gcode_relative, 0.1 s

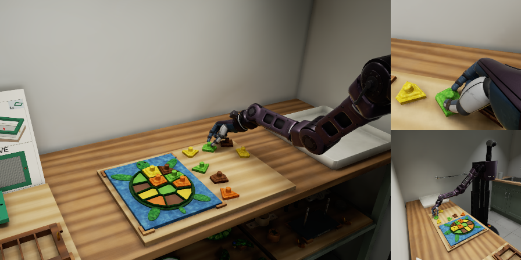R 220 -709 47, 61 4 -79, 7 -100 0, 10, tips 13 23 105, 13 55 106, 5 37 62, -8 33 56, -18 33 50. Base. Camera 684 374 679, -31 -84 -45, -94 33 4

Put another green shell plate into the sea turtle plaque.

G91 G1 X1.2 Y0.1 Z-1.3 A0.0 B0.0 C0.0 S3.4
M100 (thumb) 0.0 2.3 0.0
M100 (index) 1.0 -2.9 0.1
